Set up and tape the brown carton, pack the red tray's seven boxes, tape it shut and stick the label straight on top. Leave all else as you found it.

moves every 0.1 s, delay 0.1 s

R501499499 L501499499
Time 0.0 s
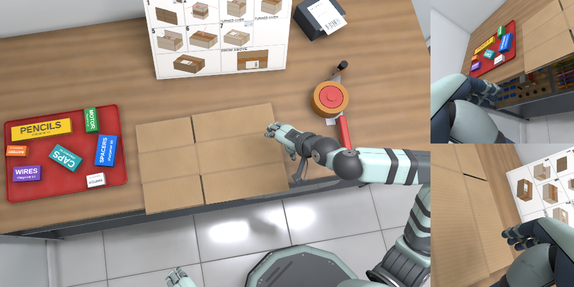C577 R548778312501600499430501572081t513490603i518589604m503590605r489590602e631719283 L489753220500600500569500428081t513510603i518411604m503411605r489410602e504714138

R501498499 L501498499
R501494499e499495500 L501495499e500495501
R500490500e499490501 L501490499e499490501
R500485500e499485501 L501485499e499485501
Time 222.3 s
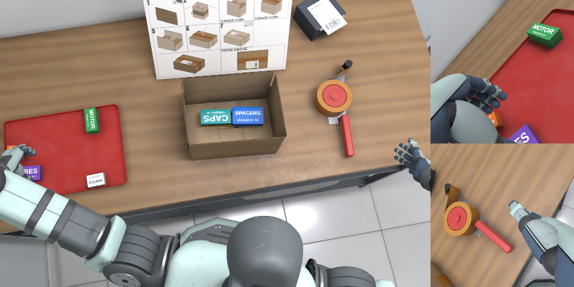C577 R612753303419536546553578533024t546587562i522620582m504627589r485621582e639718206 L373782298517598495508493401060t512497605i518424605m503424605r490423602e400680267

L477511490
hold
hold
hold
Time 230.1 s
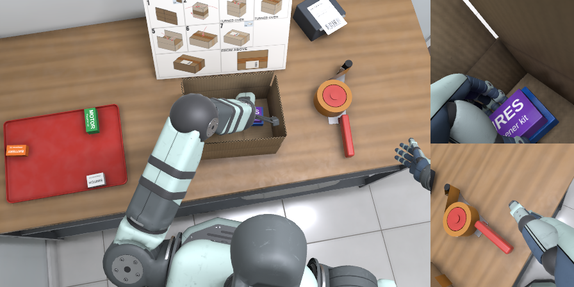C577 R612753303419536546553578533024t546587562i522620582m504627588r485621582e639718206 L529791340517597483499483401042t512490605i518435606m503436605r490435602e491681299

Lt500500499i500499500r500498500
Lt500502500i500497500m500496501r500496500
Rm500502497 Lt500506500i500492500m500491501r500491500
Lm500489501r500489500
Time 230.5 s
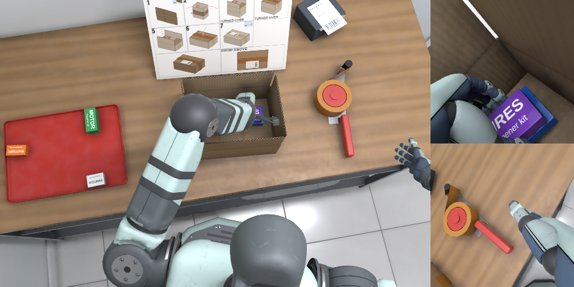C577 R612753303419536546553578533024t546587562i522620582m504627588r485621582e639718206 L529791340517597483499483401045t512491604i518433606m503434605r490434602e491681299

Lt500503500m500489500r500491500
Lm500491500r500498500
Lt500499500i499500500r500502500
L499496499m500498500
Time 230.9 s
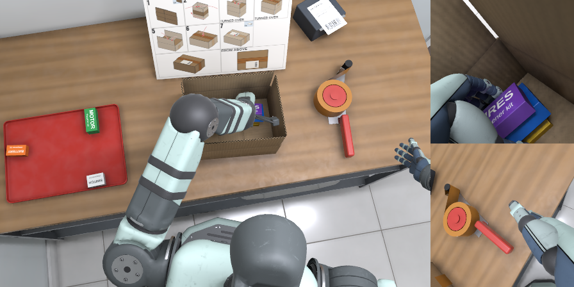C577 R612753303419536546553578533024t546587562i522620582m504627588r485621582e639718206 L529791340517597483499483401059t512496604i518426606m503423605r490423602e491681299

L499480499m500501501
L499461499m500504501
L498449499m500505500
L499446499
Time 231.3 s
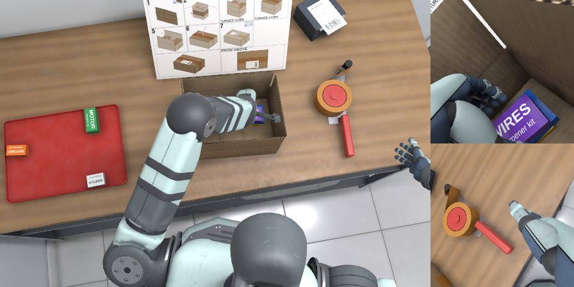C577 R612753303419536546553578533024t546587562i522620582m504627588r485621582e639718206 L529786340517597483499483401058t512495604i517426606m503422605r490426602e489675297

L499444499
L497446499
L484454499
L469466497t501498500m500502500r500502500
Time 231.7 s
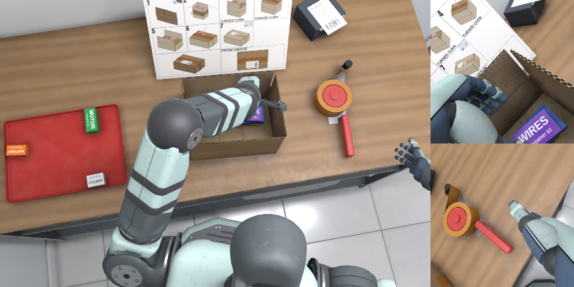C577 R612753303419536546553578533024t546587562i522620582m504627588r485621582e639718206 L529760340517597483499483401056t512495604i517426606m503426605r490426602e483659288

L451481496500503500500t501499500i500499500m500500501r500503500
L439493495500506501500t501495500i500502500m500501500
L434498495500507501500t500498500i500500499m500501500r500501500
L434499495500507501500i500503500m500503500r500501500
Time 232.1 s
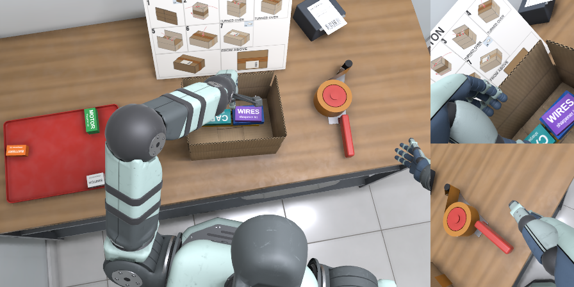C577 R612753303419536546553578533024t546587562i522620582m504627588r485621582e639718206 L514751338516597483496483401055t513494604i517426606m503427606r490428602e467651283

L434499494501507501500t500495500
L434499494501507501500t500501500
L434498494500507501500t500501500
L435500494500508501500
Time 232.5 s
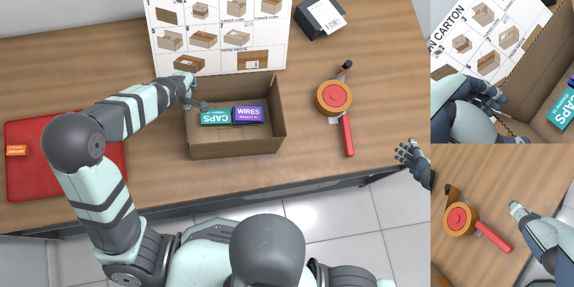C577 R612753303419536546553578533024t546587562i522620582m504627588r485621582e639718206 L482750336513598483485485402048t513490604i517429606m503429605r490429602e445649278

L440508497501514502500
L446517500502521503500
L449521502503525503500
L450522502503526502500
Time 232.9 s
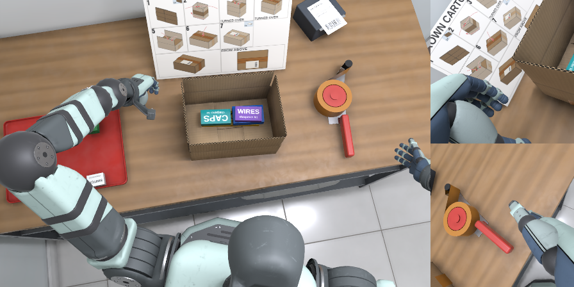C577 R612753303419536546553578533024t546587562i522620582m504627588r485621582e639718206 L457753335507598482465486407050t513492604i517429606m503429605r490429602e427654273

L454523501503525502500
L459523500504524501500
L461524500504523501500
L461525501504523501500
